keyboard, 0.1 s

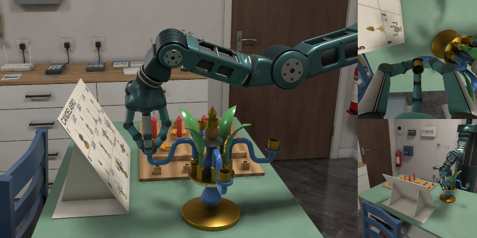R -75 368 891, 2 100 2, 90 -1 -43, 19, tips 0 -18 151, 18 10 152, -14 8 152. Base. Camera 571, 0 32 95, 100 1 0

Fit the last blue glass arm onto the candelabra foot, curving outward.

> f2 x15
